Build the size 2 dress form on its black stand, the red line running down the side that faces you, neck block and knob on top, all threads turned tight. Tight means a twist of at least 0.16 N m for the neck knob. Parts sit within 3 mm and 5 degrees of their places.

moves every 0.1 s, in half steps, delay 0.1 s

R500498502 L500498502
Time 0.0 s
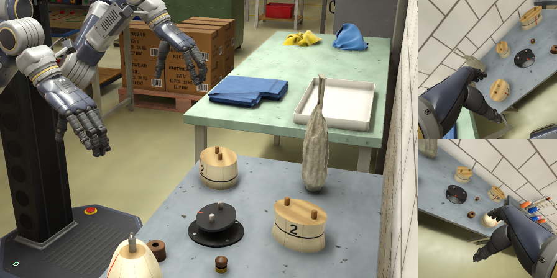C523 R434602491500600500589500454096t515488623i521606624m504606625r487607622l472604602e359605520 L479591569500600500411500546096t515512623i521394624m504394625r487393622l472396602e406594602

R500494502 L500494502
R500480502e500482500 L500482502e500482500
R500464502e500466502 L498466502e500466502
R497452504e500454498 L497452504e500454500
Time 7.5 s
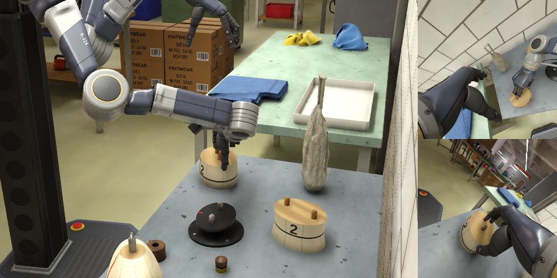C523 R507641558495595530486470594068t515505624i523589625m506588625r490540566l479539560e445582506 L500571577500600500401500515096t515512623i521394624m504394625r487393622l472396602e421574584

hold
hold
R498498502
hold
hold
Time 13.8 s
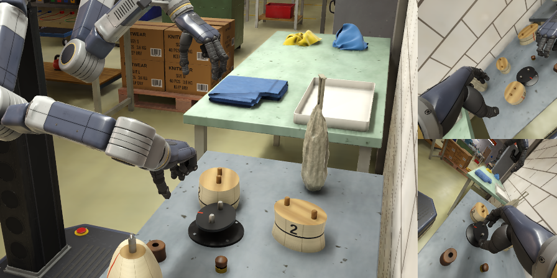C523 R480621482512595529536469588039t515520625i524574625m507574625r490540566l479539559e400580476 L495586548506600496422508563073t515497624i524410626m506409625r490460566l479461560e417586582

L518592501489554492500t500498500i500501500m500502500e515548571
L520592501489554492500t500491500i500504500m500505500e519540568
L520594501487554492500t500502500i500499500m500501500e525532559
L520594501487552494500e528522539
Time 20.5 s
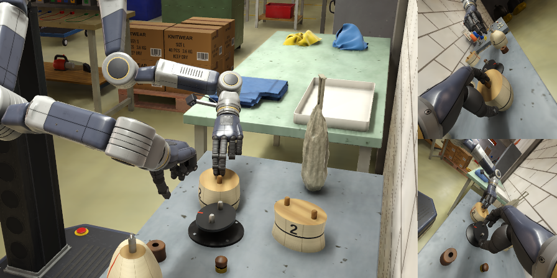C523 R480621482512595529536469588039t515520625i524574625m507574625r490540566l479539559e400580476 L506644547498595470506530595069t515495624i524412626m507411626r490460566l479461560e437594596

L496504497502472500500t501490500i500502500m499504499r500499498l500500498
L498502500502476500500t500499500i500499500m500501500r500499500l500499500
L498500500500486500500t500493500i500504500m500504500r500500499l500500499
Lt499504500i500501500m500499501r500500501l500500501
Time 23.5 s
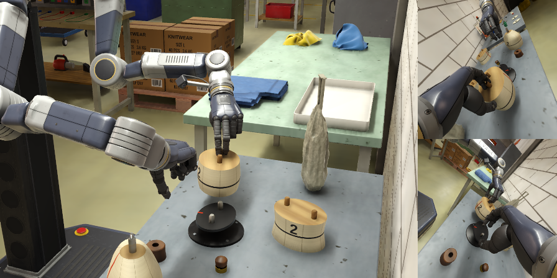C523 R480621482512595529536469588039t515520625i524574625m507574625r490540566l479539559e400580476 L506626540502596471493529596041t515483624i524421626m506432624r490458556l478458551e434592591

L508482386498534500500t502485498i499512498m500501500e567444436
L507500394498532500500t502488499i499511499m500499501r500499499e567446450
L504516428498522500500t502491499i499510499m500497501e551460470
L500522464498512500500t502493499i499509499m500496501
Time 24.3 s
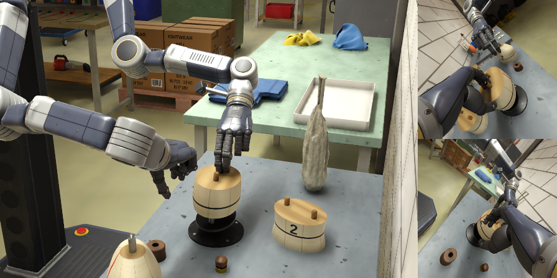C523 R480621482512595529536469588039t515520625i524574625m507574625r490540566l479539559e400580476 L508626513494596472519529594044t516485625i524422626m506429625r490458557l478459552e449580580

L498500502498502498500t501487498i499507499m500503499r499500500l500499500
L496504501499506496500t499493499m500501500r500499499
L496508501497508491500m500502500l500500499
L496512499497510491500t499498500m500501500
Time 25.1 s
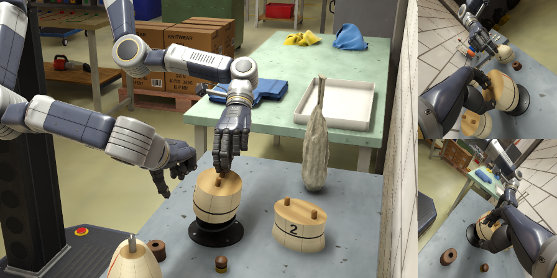C523 R480621482512595528536469588039t515520625i524574625m507574625r490540566l479539559e400580476 L508626513499595469528530591035t515479624i524427625m506431624r490459560l479460554e450580580

L492538501t501499501m500499501l500500502
L490538498t504498501r500500502l500500502
L488544500t504499501i500501500r500500502
L486546500
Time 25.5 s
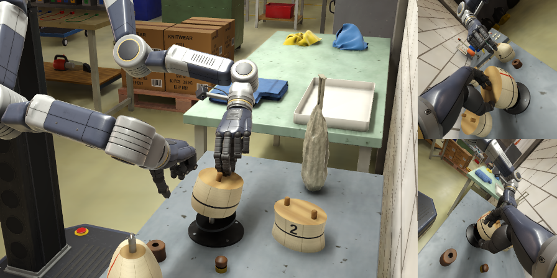C523 R480621482512595528536469588039t515520625i524574625m507574625r490540566l479539559e400580476 L509628513500595469528530591037t510480624i523427625m506429625r490459563l479460557e451580581

Ll500500501
Lr500500501
hold
L480544501
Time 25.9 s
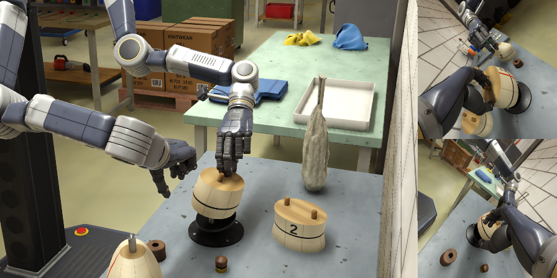C523 R480621482512595528536469588039t515520625i524574625m507574625r490540566l479539559e401580476 L510628513500595468527530591037t510479623i523427625m506428626r490459564l478460558e451580581

L482538501506504503500
L482530499510504504500
L483526495514504502500
L483520495516506501500
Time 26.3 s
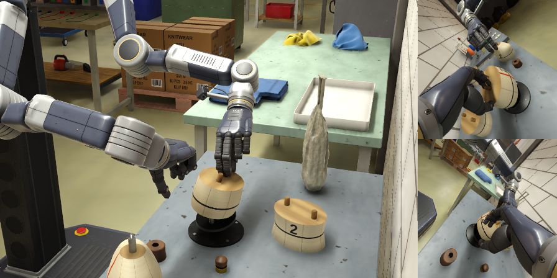C523 R480621482512595528536469588039t515520625i524574625m507574625r490540566l479539559e400580476 L509628512500596471528528592037t510479623i523427625m506428626r490459564l478460558e451580580

L482516497518506501500
L483514495520504501500
L483512495522504502500
L484510497520504501500
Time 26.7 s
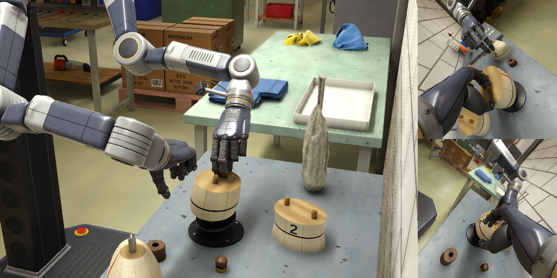C523 R480621482512595528537469588039t515520625i524574625m507574625r490540566l479539559e400580476 L507628511500599486531514594037t512480624i524427625m506429625r490459564l478460558e452577578

L488510500516502501500i500501500
L492508501510502500500
L493508503506502501500
hold
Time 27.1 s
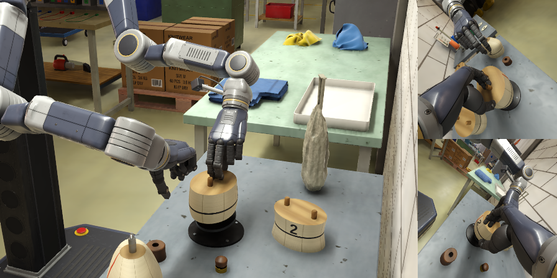C523 R480621481512595529537469588039t515520625i524574625m507574625r490540566l479539559e400580476 L505628510500600496533504594037t514480624i524427625m506429625r490459564l478460558e453575576

hold
L497508508504500499500
L498506510506500499500t501502500i500499500m500497500r500500501l501500501
L500506512506500499500t501506500i500494500m500493500
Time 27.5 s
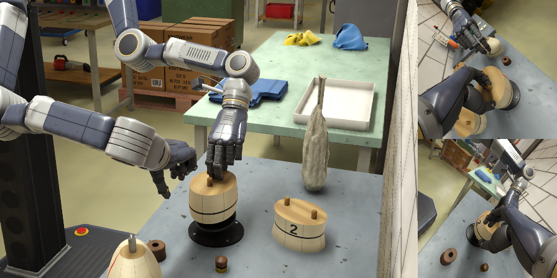C523 R480621482512595529537469588039t515520625i524574625m507574625r490540566l479539559e400580476 L505628510500600497533503594037t514480624i524427625m506429625r490459564l478460558e453575576

L502506514t500509500i500492500m500490500r500500501
L501506516i500493500m500490500
L500508514500500500500i500494500m500492501
Lm501494501
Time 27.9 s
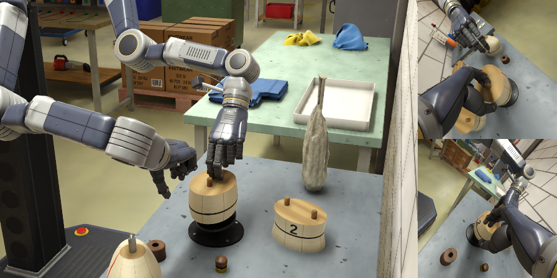C523 R480621482512595529536469588039t515520625i524574625m507574625r490540566l479539559e400580476 L505628512500600499533501595052t515487624i524419625m506421625r490459565l479460559e453576577

L497506506i499498500m501495501
hold
L497506504i499500500
L497506504500500502500i499501500m501496501
L497508506493498503500i500502500
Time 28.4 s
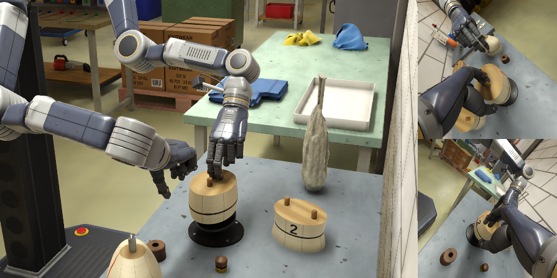C523 R480621482512595529536469588039t515520625i524574625m507574625r490540566l479539559e400580476 L506628513500600498532502595057t514489624i523415625m506417625r490459565l479460559e453576577

L497512508485496506500
L496514510478494509500i500502500
L496516510476494508500i500502500m500497502
L496514510477494506500i500503500
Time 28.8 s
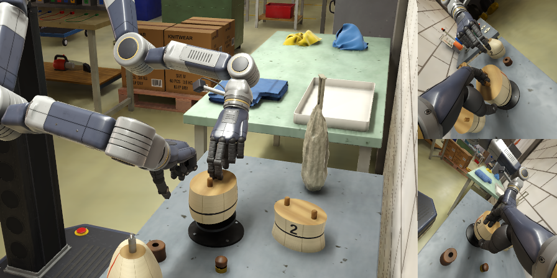C523 R480621482512595529536469588039t515520625i524574625m507574625r490540566l479539559e400580476 L506629513496599484529516594058t514489624i524416625m507416625r490459565l479460559e451580580

L497514508481494507500
Li500504500m500499501
hold
Lm500501500
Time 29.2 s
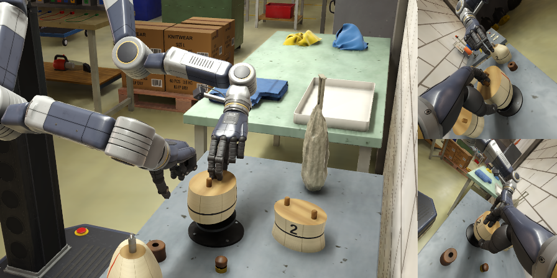C523 R480621482512595529536469588039t515520625i524574625m507574625r490540566l479539559e400580476 L505630513493596473525528593059t514489624i524416625m507415626r490459565l479460559e450581581

Li499505500
Lm500502500
Lt501496500i499502500m500504500
L497506504t501495500i499500500m500505500
L498504502
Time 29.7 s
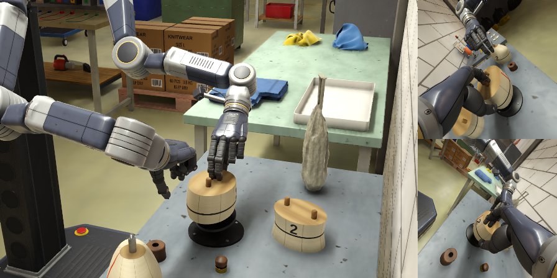C523 R480621482512595529537469588039t515520625i524574625m507574625r490540566l479539559e400580476 L505630513493596473525528593057t515487624i524417625m507415625r490459565l479460559e450581581

L498504502t500496500m500505500
L498504500m500505500
Lm500505500
Lm499505500
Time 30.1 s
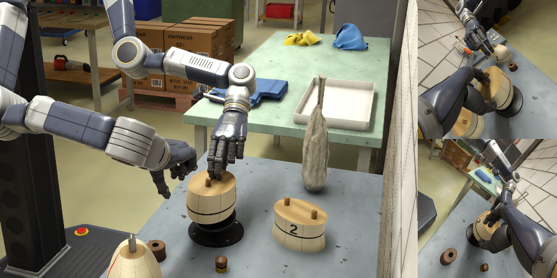C523 R480621482512595529536469588039t515520625i524574625m507574625r490540566l479539559e400580476 L505630513493596473525528593051t515483624i523416625m507417625r490459565l479460559e450581581

Lm499505500
hold
Lm500505500
hold
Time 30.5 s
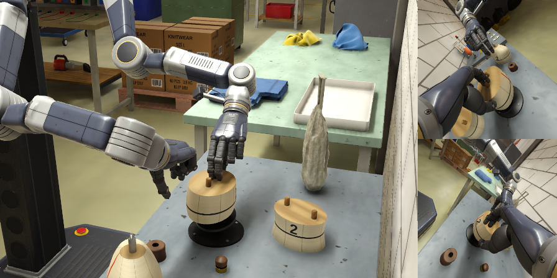C523 R480621482512595529536469588039t515520625i524574625m507574625r490540566l479539559e400580476 L505630513493596473525528593050t515482624i523416625m507418625r490459565l479460559e450581581

Lm500505500
L499504504m500501500
L499502504t500493499i500504500m499504499r500500499e499496494
L499500504t501487498i500507500m499507499r500500497l500500497
L499496504t501486497i500508499m499509498
L501494504500496500500t501487498i500508499m500508499r500500497
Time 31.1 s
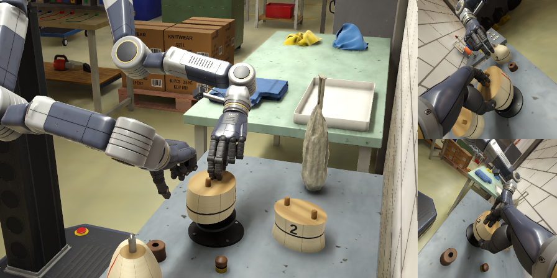C523 R480621482512595529536469588039t515520625i524574625m507574625r490540566l479539559e400580476 L505630513493596473525527593045t515479624i524418625m506420625r490459564l479460558e449581580

L503492505500490500500i499509499r500500497l500500498
L506492503498488500500l501499498
L508494503498490500500t501488498i498510499r500500497l501499498
L503498505500492500500m501502500r500500497l500499498
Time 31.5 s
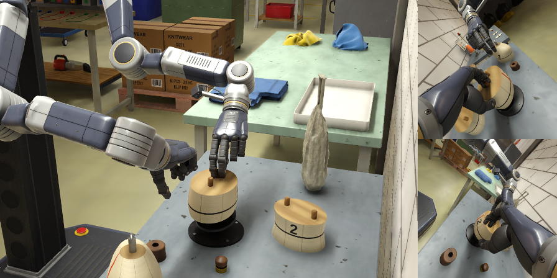C523 R480621482512595529536469588039t515520625i524574625m507574625r490540566l479539559e400580476 L506629513495596473519528594041t515478624i525419625m506425624r490459561l479460555e447582580

Lt501489498i498508499l500500498
L500496502t501491498i498507499m501501500r500499497l500500498
Lt501493499i498506500m501500501l500499498
Lt501494499m501499501r499499499
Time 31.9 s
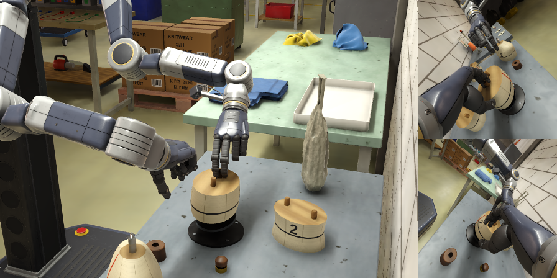C523 R480621482512595529536469588039t515520625i524574625m507574625r490540566l479539559e400580476 L507629513496596473516527595041t515478624i525419625m506425625r491459557l479459552e447582581

Lr499498500
Lt501495500i498505500r499499500l500500501
L499498504498498500500t501496500m501499500r500500501
L499498506498496500500r500501502l500501502
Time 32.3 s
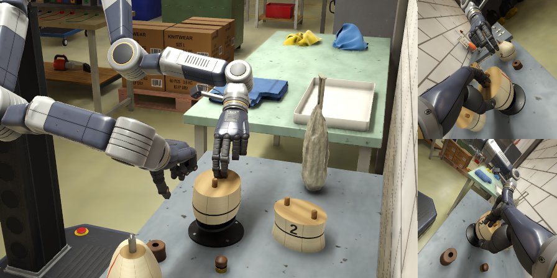C523 R480621482512595529537469588039t515520625i524574625m507574625r490540566l479539559e400580476 L507629513496596473516527595042t515478624i524418626m506424626r490458557l478458552e446582581

L499496506498496500500t500497499i499504499
L499496504498496500500t500498499m500498499r500500502l501501502
L499500504m500498500r500500503l501501502
L498504502t501496499i499505499l501501502
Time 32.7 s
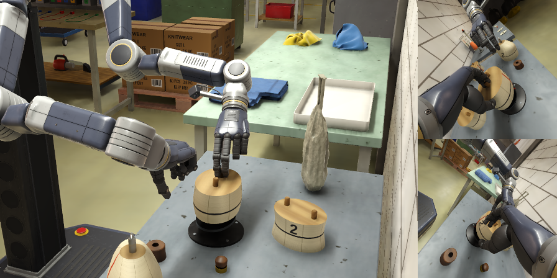C523 R480621482512595529536469588039t515520625i524574625m507574625r490540566l479539559e400580476 L507629514497596472514528595043t515479624i524418625m506424625r490458559l478459553e445583581

L500506502t501491499i499508499m501500500r500500501
L500506502t501487498i498510500m501502500r500500498l500499499
L497504504i498510499m501503499l500499498
Lt501489498r500499497
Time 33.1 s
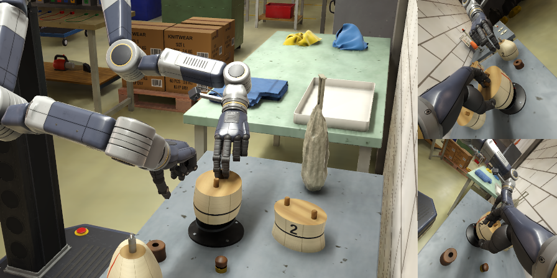C523 R480621482512595529536469588039t515520625i524574625m507574625r490540566l479539559e400580476 L507630514497596472513528595041t515477624i524419625m506424625r490459560l479460555e445583581

Lt501492498i498508499m501502499r500499497l500499498
Lt500494499i498506500m501500500l500499498
Lt500496500i498505500m501499501
L498500502
L497498504500502500500t500493499i498507499
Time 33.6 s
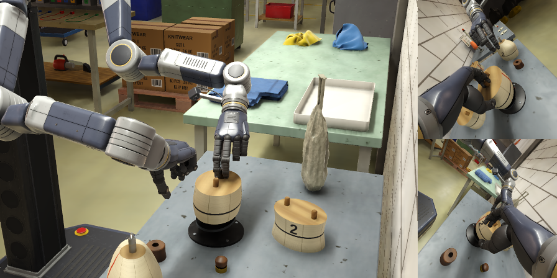C523 R480621482512595529536469588039t515520625i524574625m507574625r490540566l479539559e400580476 L507630514497596472513528595041t515478624i524419625m506425625r490458557l478458552e445583581

L497498504500504500500t500494499i498506500
L499498504500504500500t500496499i498505500m501499500r500500501l501501501
L500498502t500497499i499504500m501499500r500500502l501501502
L500498502t500498500r500501503
